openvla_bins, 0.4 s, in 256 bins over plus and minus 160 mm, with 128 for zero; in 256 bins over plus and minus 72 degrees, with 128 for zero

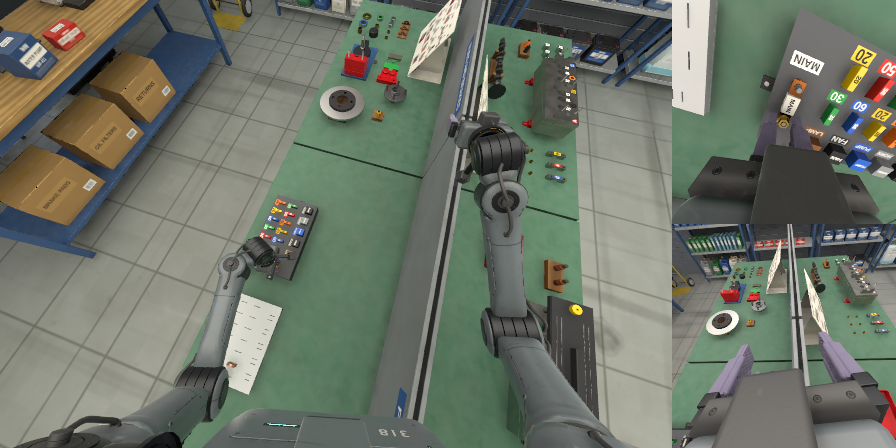R 343 -252 594, 23 -61 76, 97 17 -17, 94. L -230 156 896, 1 36 93, 14 -92 36, 22. Base. Camera 973, 0 -36 -93

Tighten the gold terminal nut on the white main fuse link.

128 128 128 128 128 128 255 128 128 128 128 107 74 60 128 128 128
